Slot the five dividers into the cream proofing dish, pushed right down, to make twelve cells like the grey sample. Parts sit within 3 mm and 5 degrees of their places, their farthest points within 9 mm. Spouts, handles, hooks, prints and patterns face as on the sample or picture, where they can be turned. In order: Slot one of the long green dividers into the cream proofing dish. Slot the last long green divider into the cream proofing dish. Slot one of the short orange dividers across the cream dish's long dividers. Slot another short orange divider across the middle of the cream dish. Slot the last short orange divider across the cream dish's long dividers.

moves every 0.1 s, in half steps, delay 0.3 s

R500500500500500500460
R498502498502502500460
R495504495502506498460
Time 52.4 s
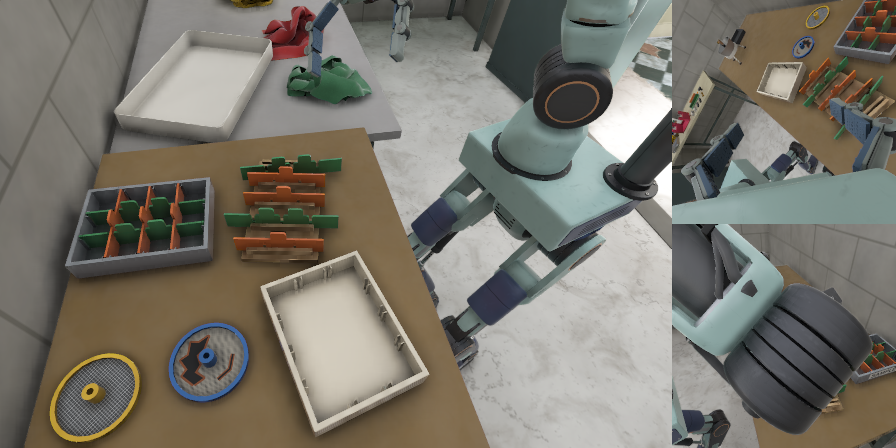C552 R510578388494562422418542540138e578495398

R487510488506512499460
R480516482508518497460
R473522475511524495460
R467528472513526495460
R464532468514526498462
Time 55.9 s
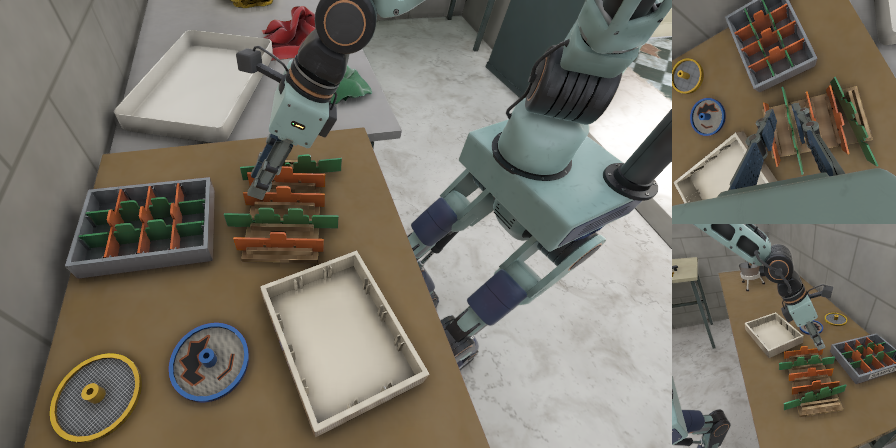C552 R474609357455589498500502600031e580499358

hold
hold
R504522500500500500493e493506489
R506544501e482514478
R504556500e477518475
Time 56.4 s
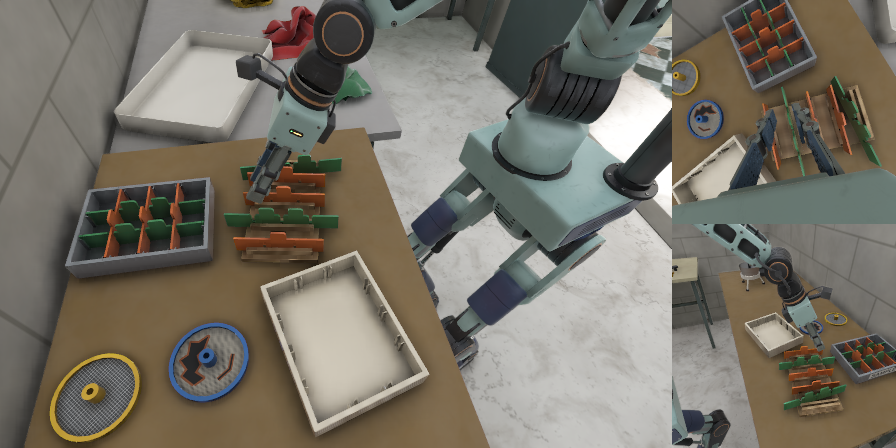C552 R473610357455589499501502600031e580501354

R500554500e472518481
R500550500
R500544500
R500532502
R500520500
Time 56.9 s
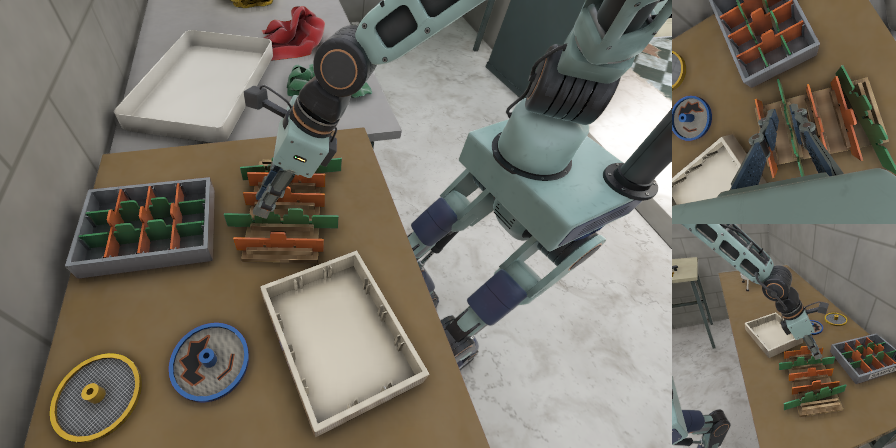C552 R474622357455589499501501600024e575504350

hold
R502502500
hold
R500500500500498500476
hold
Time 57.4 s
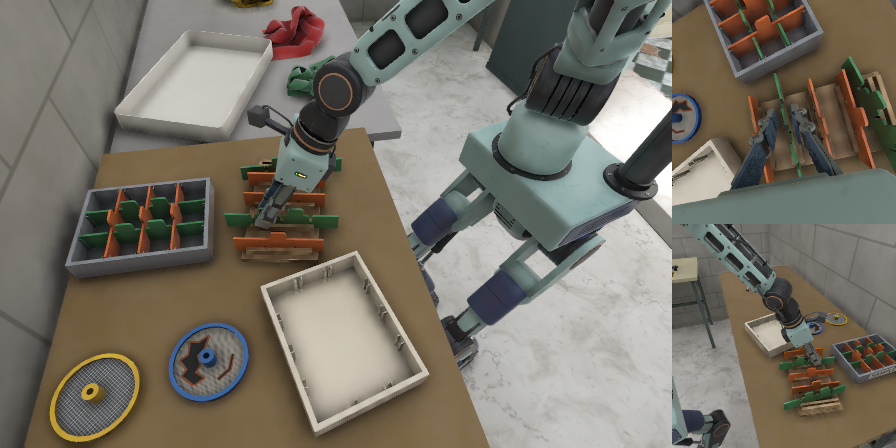C552 R474628357455589499501501600024e570506350

hold
R500502500
hold
hold
hold
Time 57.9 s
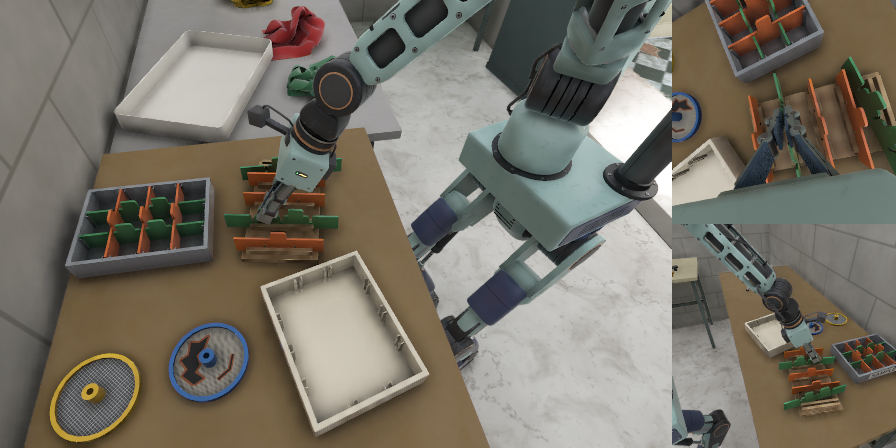C552 R474628357455589499500501600004e570506350

hold
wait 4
R500482500
R500458500
R500430498500498500500e546494481
R501422494502494500500e551496480
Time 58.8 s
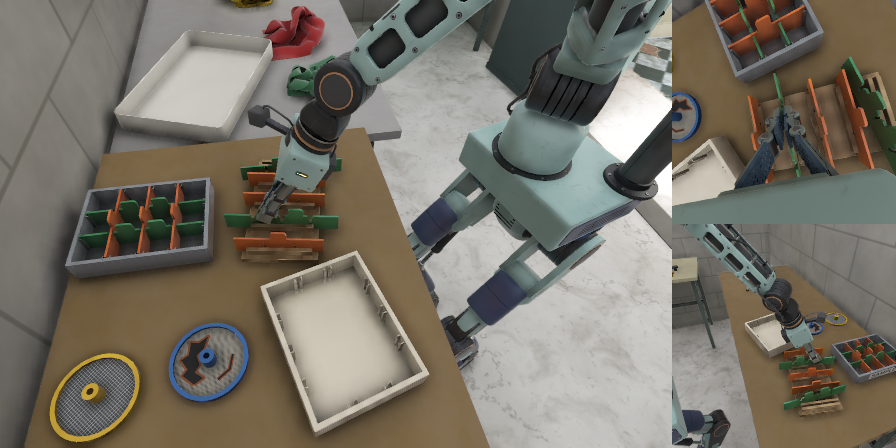C552 R474628357455589499500501600003e570506350

R504442484502484500500e536492498
R509472479502474498500e516486522
R511492471500466498500e504482537
R516496464500462500500
R519500460500462500500
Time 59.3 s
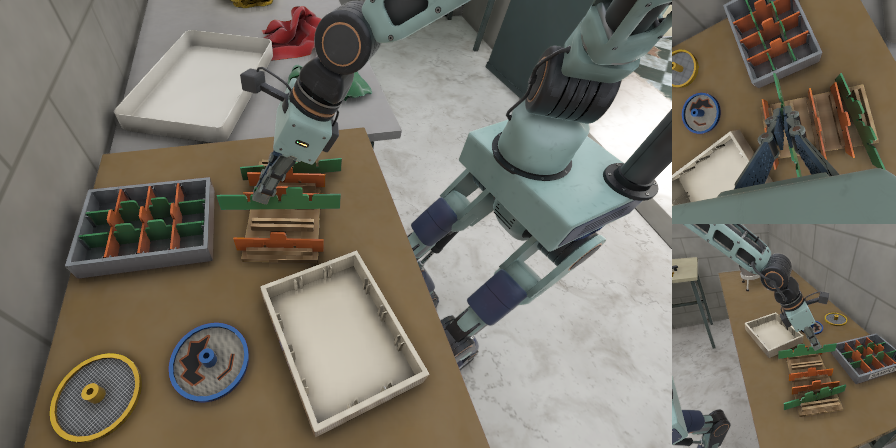C552 R475613355455589497494501600003e580504348

R521500458500462498500
R521500456500462498500
R519500458500462500500
R519500458500462500500
R519500458500462498500
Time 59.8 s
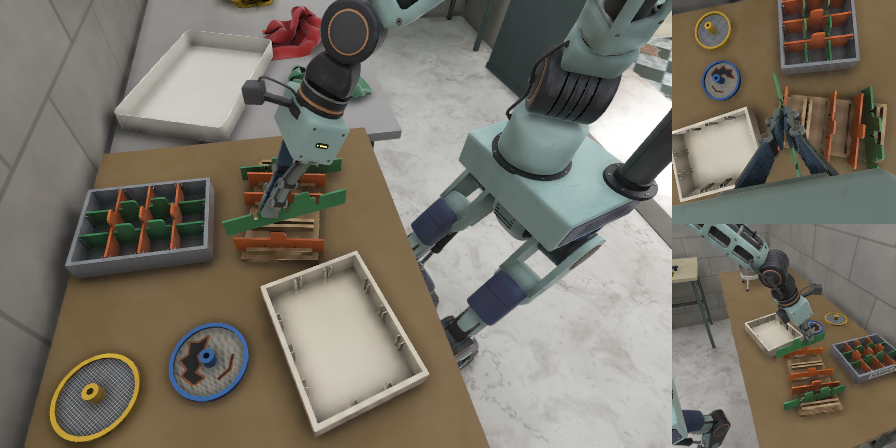C552 R479612346459590483461500592003e580500358

R519500458498462498500
R519500458498460498500
R521500458500460500500
R521500456500462500500
R519500456500462498500
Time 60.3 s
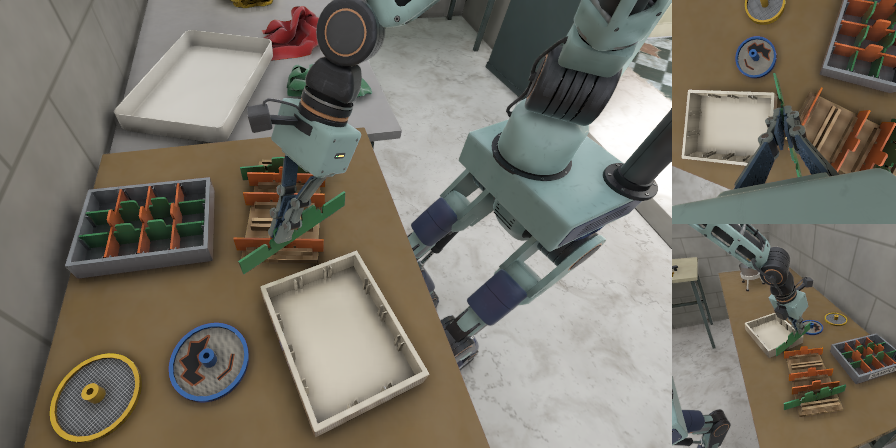C552 R484612334469590470431500573003e578499362

R519500458500462498500
R519500458500462500500
R519500456500462500500
R519500458500462498500
R519500458500462498500
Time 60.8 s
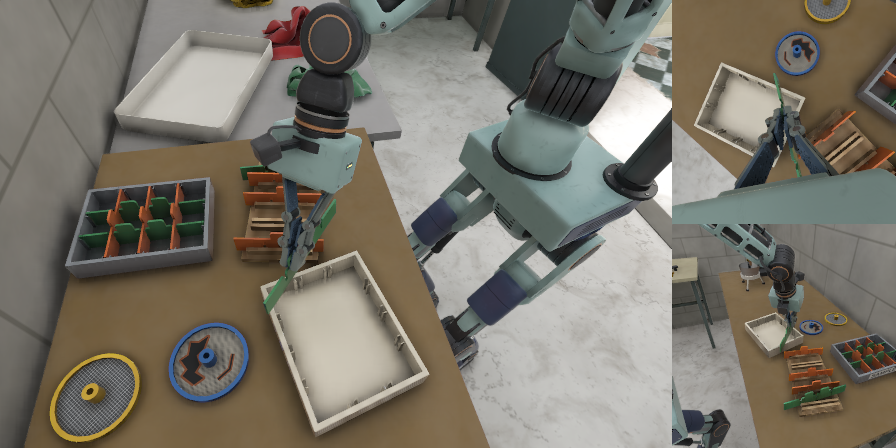C552 R490612323482591461410501543003e575500360

R519500458500462500500
R519502458500462500500
R519500456500462500500
R519500456500462498500
R519500460500462498500
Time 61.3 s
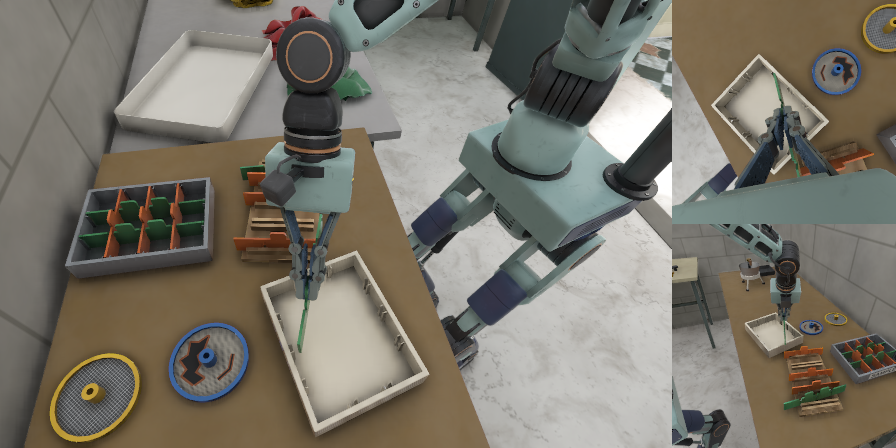C552 R495612311498591458400501508003e570503356

R518500464500462500500
R516502470500466500500
R511502477500474500500
R506508487500484498500
R502510496498492500500
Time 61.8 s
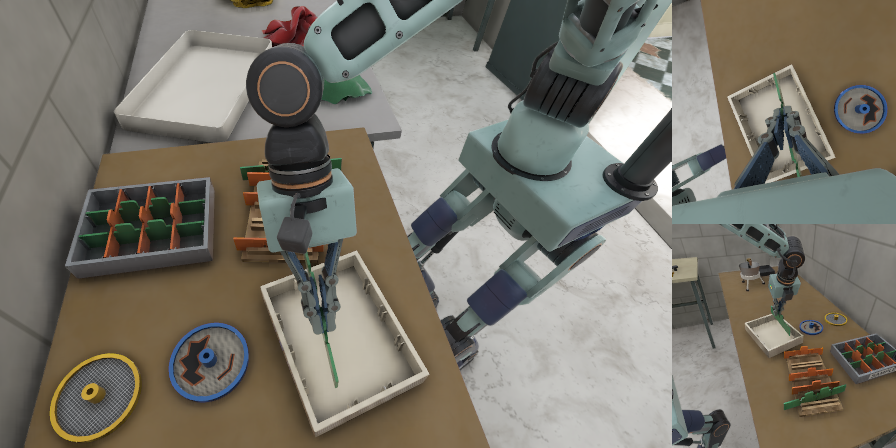C552 R500612300513591461404502472003e565508351

R500512500
R500508500500500500500
hold
hold
hold
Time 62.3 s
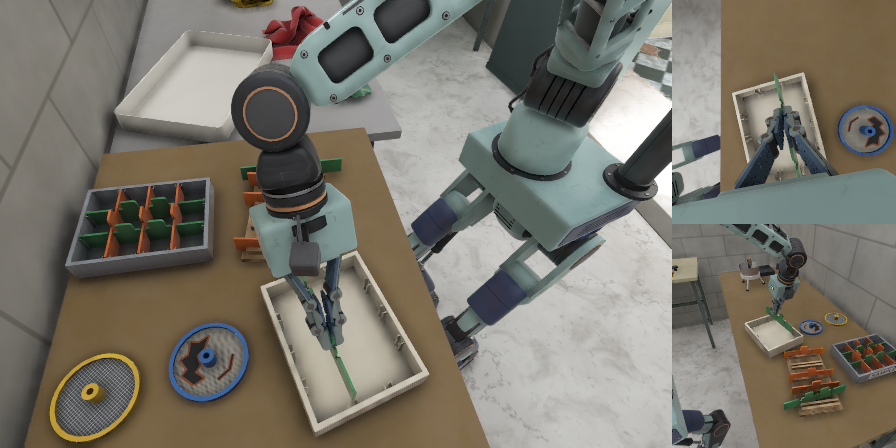C552 R501614296519591462409502459003e562510348

R502514502500500502500
R506528503
R504530502500500502500
R502522500
R500514498
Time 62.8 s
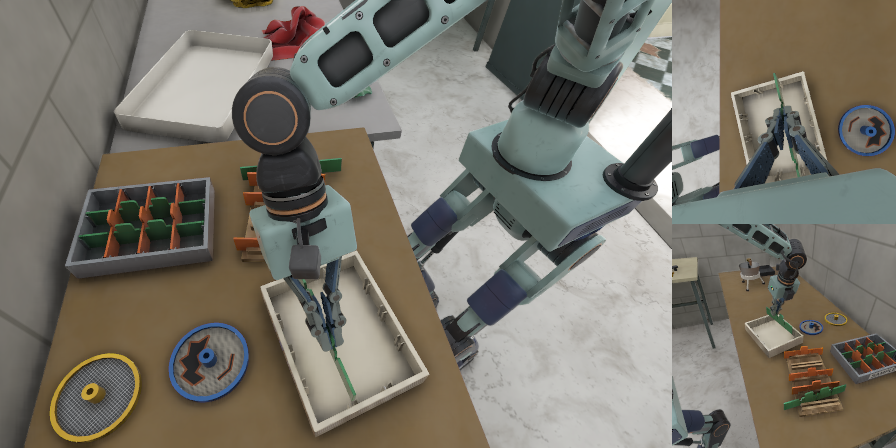C552 R502616296519591463409502459003e562511348

R502512496
R500514498498500500500
R500518502496500498500
R498530504494500497500
R500542504496500498500
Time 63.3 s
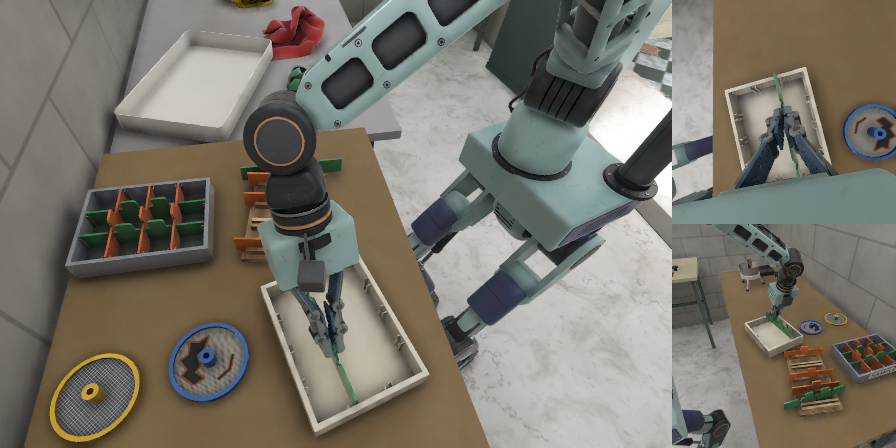C552 R502621296518591463409501459003e561512347

R500544504
R500536502
R500522502
R500516502
R500514502502500500500
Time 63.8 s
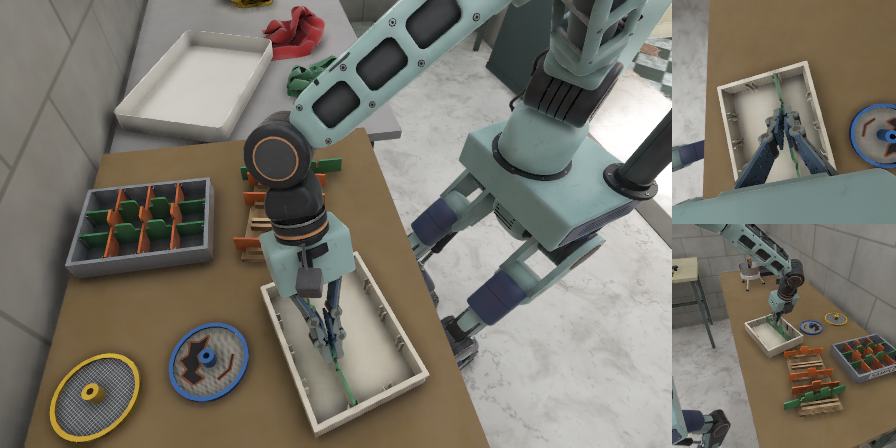C552 R502628297519590460409501459003e557515346

hold
R500514502502500500510
R500508502502500500509
R500498498
R500488500
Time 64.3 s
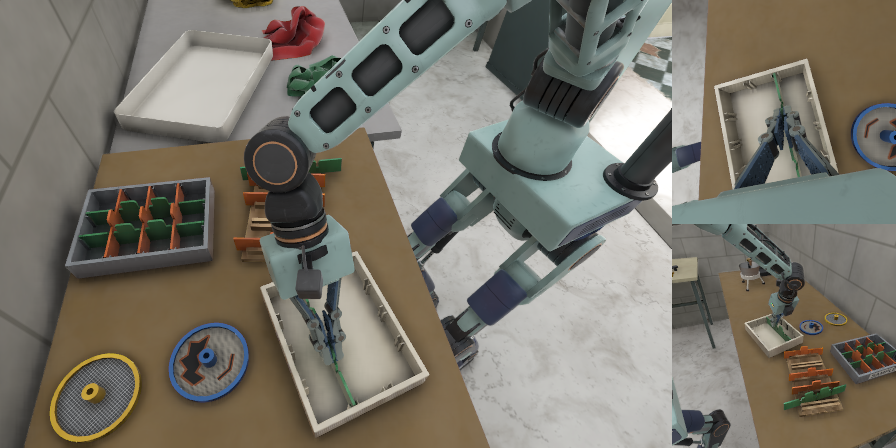C552 R502629297519589459409501459003e556515346

R500494500
hold
hold
hold
hold
R500480500500500500497
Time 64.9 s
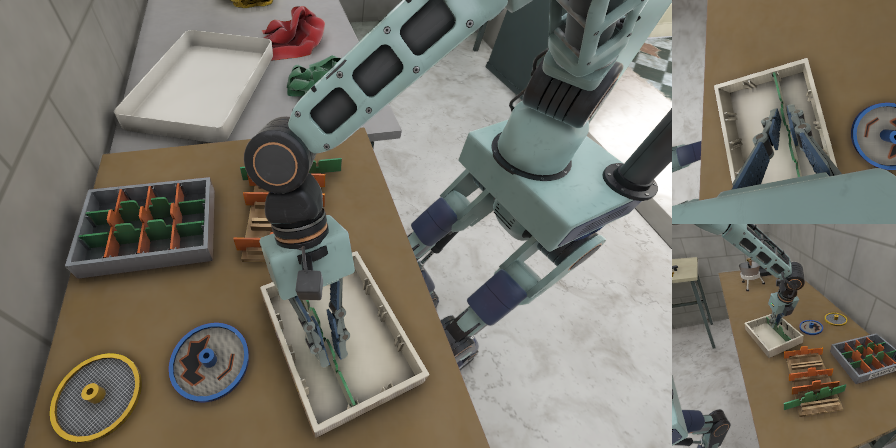C552 R502629297519589459409501459015e556515346

R500458502
R497436506500504500500
R496432514500510498500
R493450527500522500500
R489478541500530500500
R486494555500536500500
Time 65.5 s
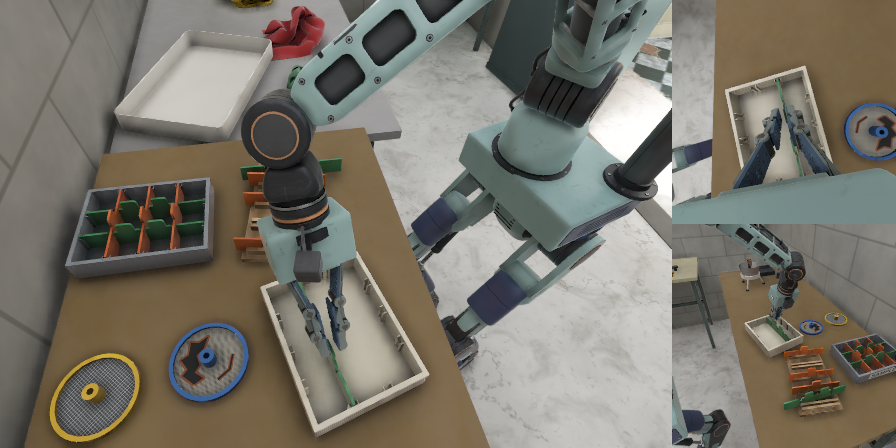C552 R502619298518589459408501461012e559512349

R480500568500538500500
R481500574500538500500e519480524
R479500574500538498500e519482524
R480500572502538500500e517484526
R479500574502540500500
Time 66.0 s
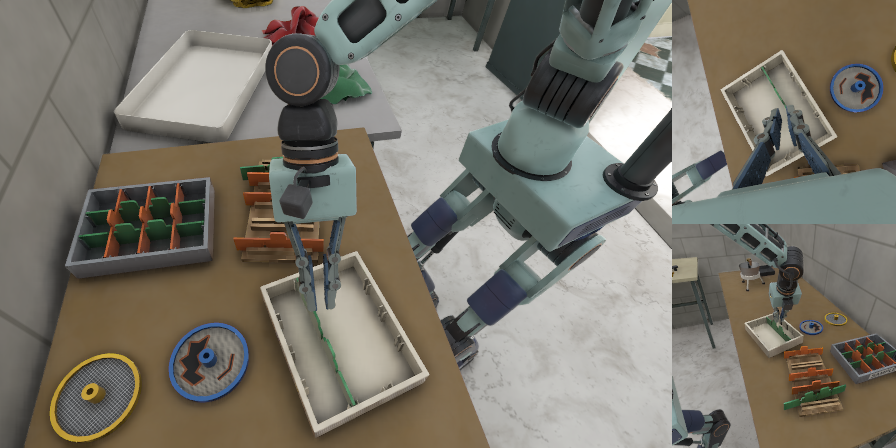C552 R498615312505589455400501491012e566504357

R481500574502540500500
R479500574502540500500
R477500576500540500500
R479500576500538500500
R479500574502538500500
